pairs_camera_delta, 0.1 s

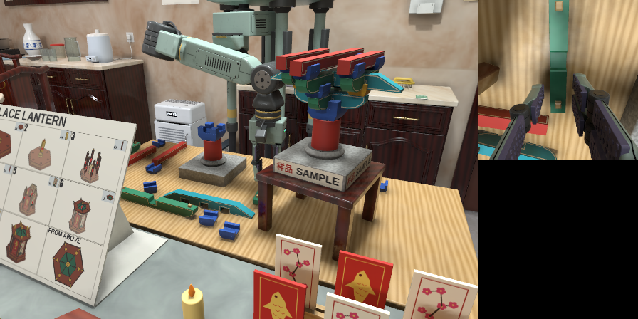R 73 35 863, 1 92 39, -95 -11 28, 33. Base. Camera 421, -2 -92 -39

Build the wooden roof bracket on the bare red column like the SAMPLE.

position x=+0 y=+13 z=+6
